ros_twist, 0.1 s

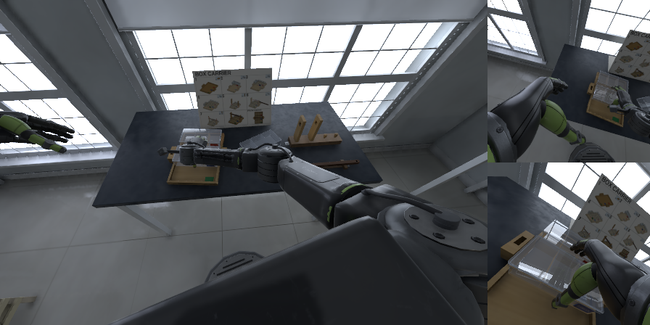R 636 24 59, 23 6 -97, 92 -32 20, 96, tips 15 -16 121, 21 110 122, 5 111 123, -13 111 119, -28 109 99. L 523 309 358, -6 -61 -79, -91 -29 30, 96, tips 15 14 122, 21 -108 123, 4 -109 125, -13 -109 120, -28 -107 101. Base. Camera 93 -22 660, 56 -20 -81, -34 -94 0

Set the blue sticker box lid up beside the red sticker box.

right_twist: {linear: {x: 0.054, y: -0.021, z: 0.004}, angular: {x: 0.00, y: 0.00, z: 0.00}}
right_gripper: {position: 0.096}
right_thumb: {thumb_x: 0.000, thumb_y: 0.000, thumb_z: 0.000}
right_index: {index_x: 0.000, index_y: 0.000, index_z: 0.000}
right_middle: {middle_x: 0.000, middle_y: 0.000, middle_z: 0.000}
right_ring: {ring_x: 0.000, ring_y: 0.000, ring_z: 0.000}
right_little: {little_x: 0.000, little_y: 0.000, little_z: 0.000}
left_twist: {linear: {x: 0.000, y: 0.000, z: 0.000}, angular: {x: 0.00, y: 0.00, z: 0.00}}
left_gripper: {position: 0.096}
left_thumb: {thumb_x: 0.000, thumb_y: 0.000, thumb_z: 0.000}
left_index: {index_x: 0.000, index_y: 0.000, index_z: 0.000}
left_middle: {middle_x: 0.000, middle_y: 0.000, middle_z: 0.000}
left_ring: {ring_x: 0.000, ring_y: 0.000, ring_z: 0.000}
left_little: {little_x: 0.000, little_y: 0.000, little_z: 0.000}
cmd_vel: {linear: {x: 0.000, y: 0.000}, angular: {z: 0.00}}
